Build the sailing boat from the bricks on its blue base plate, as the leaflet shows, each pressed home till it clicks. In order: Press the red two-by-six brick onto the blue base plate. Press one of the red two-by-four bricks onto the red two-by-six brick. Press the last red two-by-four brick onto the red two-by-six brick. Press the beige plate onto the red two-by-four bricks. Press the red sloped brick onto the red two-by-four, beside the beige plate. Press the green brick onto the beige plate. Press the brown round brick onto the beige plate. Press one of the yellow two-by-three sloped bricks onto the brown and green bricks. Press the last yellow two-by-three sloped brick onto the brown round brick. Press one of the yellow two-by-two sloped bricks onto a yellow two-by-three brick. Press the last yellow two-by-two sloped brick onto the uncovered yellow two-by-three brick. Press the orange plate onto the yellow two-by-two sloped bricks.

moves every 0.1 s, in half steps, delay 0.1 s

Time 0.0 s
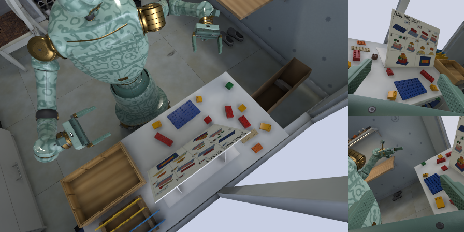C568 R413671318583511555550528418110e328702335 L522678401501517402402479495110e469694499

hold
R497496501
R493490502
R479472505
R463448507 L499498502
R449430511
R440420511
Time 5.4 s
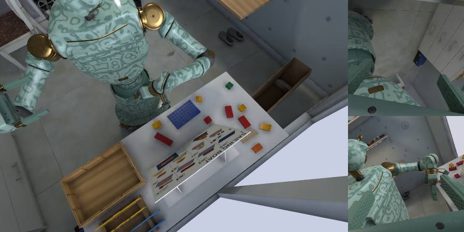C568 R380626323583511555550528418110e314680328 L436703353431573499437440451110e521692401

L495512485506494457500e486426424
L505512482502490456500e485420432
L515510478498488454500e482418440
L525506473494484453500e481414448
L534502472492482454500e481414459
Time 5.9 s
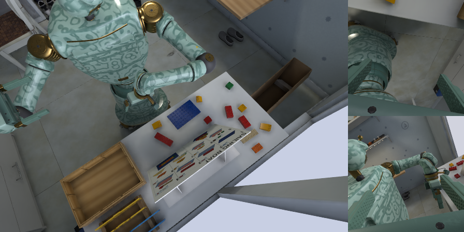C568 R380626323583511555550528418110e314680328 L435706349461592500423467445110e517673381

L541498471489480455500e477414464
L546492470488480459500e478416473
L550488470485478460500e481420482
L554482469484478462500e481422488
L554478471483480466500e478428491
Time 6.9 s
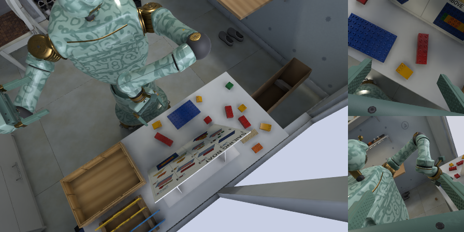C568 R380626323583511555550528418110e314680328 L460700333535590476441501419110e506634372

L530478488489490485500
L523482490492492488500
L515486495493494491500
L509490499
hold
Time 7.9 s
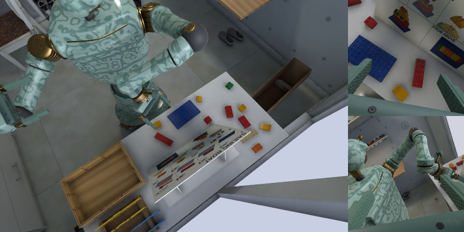C568 R380627323583511555550528418110e314680328 L468695329549582471449500414110e503626373

R502548494e471534498 L500550500502500501500e507550481
R501556496e474544501 L501556498e508554479
R499548502e482542497 L500548500e507550481
R499538504e488538493 L499538502e506544483
R499534502e491536490 L499534502e506538485
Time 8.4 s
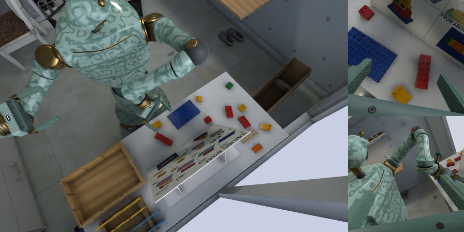C568 R381640322583511555550528418110e308689328 L468708329549582471449501414110e505639368

R499538502e488538491 L499538502e505540482
R499540504e488540491 L499538502e505544481
R498536506e489538489 L499534502e506540483
R500522506e492530486 L501522503e505532487
R499506508e495512492 L499506504498500499500
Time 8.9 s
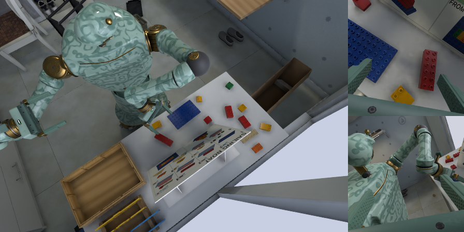C568 R380650322583511554550528418110e304700326 L468718329549582471449501414110e507650364

hold
hold
hold
hold
L502498490
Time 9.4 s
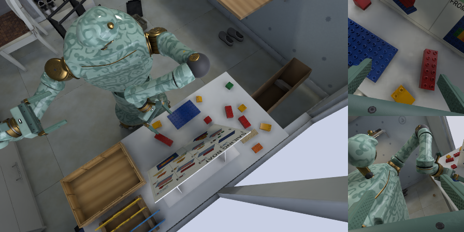C568 R380650323583511555550528418110e304701325 L468718329549582471449500414110e507651363

L501496475500498500500
L502494449
L503494430500500500460
L502498439500500500460
L502504462498500499460
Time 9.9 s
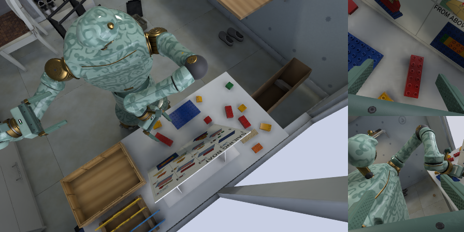C568 R380650323583511555550528418110e304701325 L468717318549582472450500414089e505652361

L500506483498500499486
L500504496
hold
L499500502
hold
hold
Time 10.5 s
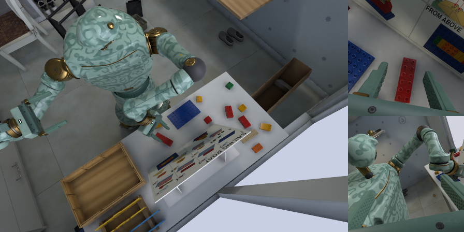C568 R380650323583511555550528418110e304701325 L468718314550582471450500413060e504653359

hold
hold
L501498503
hold
L499498502
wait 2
L498506499
L496516499
L493532495
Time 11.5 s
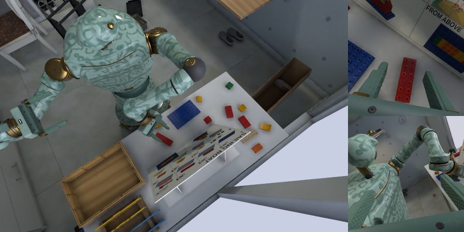C568 R380650323583511555550528418110e304701325 L468718314550582471450500413060e503653359

L490542492
L492538493500502500500
L495524496
hold
hold
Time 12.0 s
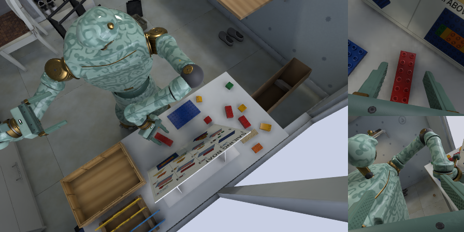C568 R380650323583511555550528418110e304701325 L467727313550582471449500414060e501659356

hold
L499512502
L499524502
L500528500
L500524500
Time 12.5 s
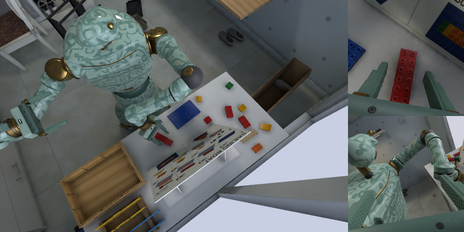C568 R380650323583511555550528418110e304701325 L466730313550582471449500414060e501661355

L499516502
L499508502
hold
hold
L501498503499500502460
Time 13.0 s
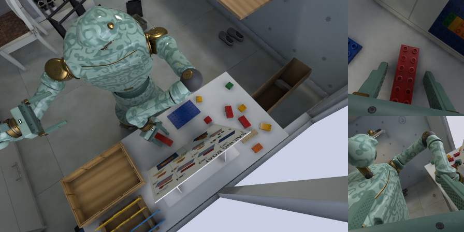C568 R380650323583511555550528418110e304701325 L466734313550582471449500414060e501663355

L501498503499500502460
L500500500500500500460
L500500500500500500469
hold
hold
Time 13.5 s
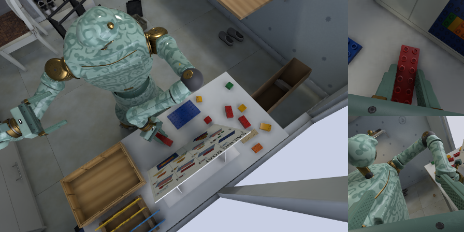C568 R380650323583511555550528418110e304701325 L466734313549582471449500414030e502664355

L499474502
L500450500
L500436500
L501436503
L499434502
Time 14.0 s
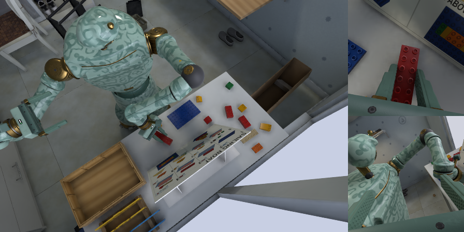C568 R380650323583511555550528418110e304701325 L466726313549582471449500414030e502658357

L500436500
L500458500
hold
L500498500
hold
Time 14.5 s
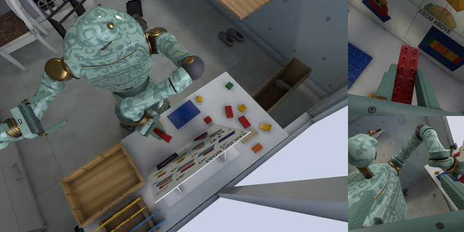C568 R380650323583511555550528418110e304701325 L467714313549582471449500414030e502651360

L499498502
hold
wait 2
B499505499
B498512497
B497522494
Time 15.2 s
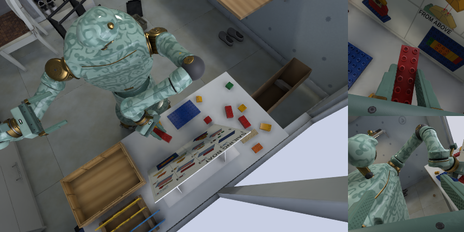C568 R381650323583511554550528418110e304701325 L467714313549582471449500414030e503651360

B496531492
B495539490
B494546489
B493553487
B492558485
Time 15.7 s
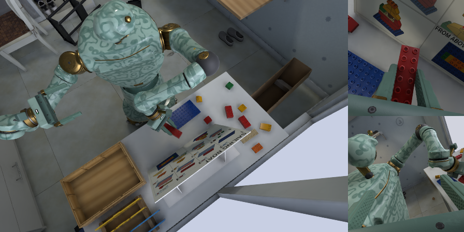C568 R395650332585511552547528416110e317701335 L481714319548582469446500416030e516651364

B492563484
B491567483
B491569483
B491570483
B491570483
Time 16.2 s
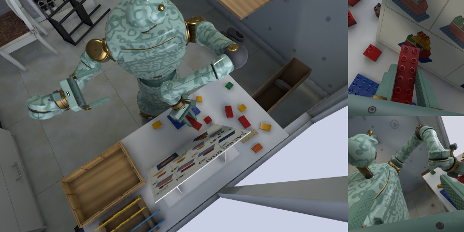C568 R421650347588511546542528414110e342701354 L505714328546582466441500419030e542651371

B491569483
B492566483
B492562484
B492557486
B493551487
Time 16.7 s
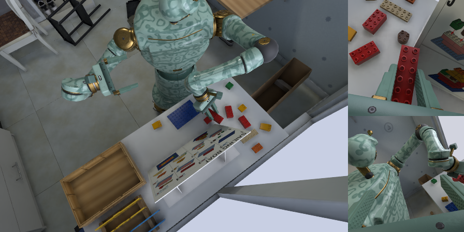C568 R448650360591511541536528411110e369701372 L531714336544582463436500423030e571651377

B494544489
B495537491
B496529493
B497520495
B499510497
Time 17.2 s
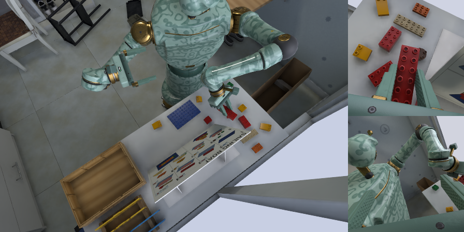C568 R464650367592511538533528410110e387701383 L546714340542582462434500425030e589651379

hold
hold
hold
hold
L501498503500502500500
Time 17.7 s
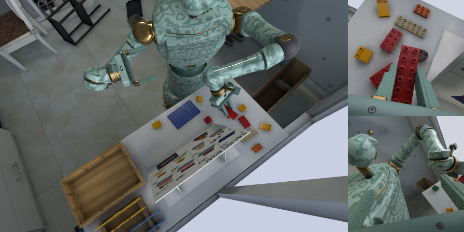C568 R464650367592511537533528410110e389701384 L547714340542582462433500426030e591651379

L496498505500508500500
L476498508500528500500
L452498508500548500500
L433500509500564500500
L424502510500572500500
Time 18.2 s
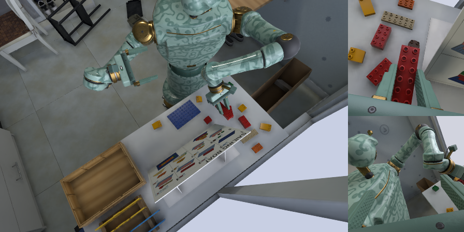C568 R464650367592511537533528410110e389701384 L540714342532582452417500445030e591650380

L419506510500574500500
L419512510500576500500
L420516508499576502500
L420518508501576503500
L420520508502576501500
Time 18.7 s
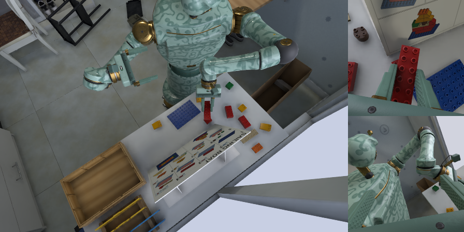C568 R464650367592511537533528410110e389701384 L519716344495582443400501510030e592655378

L420520508500576500500
L420520508499576502500
L420518508501572503500e489532489
L427512506501558503500
L436508506499542502500
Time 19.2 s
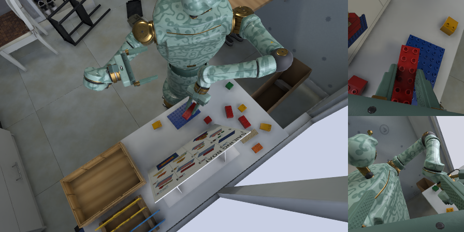C568 R464650367592511537533528410110e389701384 L499721346463582456424501565030e591665375

L457508505499522502500
L477508504500508500500
L493506502
L497506501
hold
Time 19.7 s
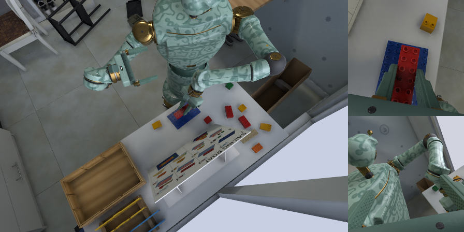C568 R464650367592511537533528410110e389701384 L489724346455582465439501579030e585667373

hold
hold
L507508505
L510516508502498501500
L508518507
L502518505
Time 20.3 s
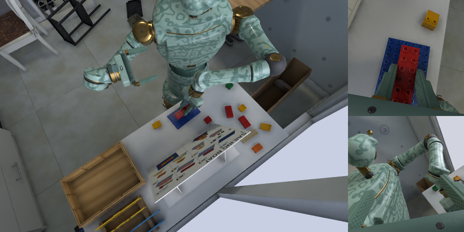C568 R464650367592511537533528410110e389701384 L491726347455582465438500579030e586669373

L499518502
L499518502
L501516503
L502514501
L500514500
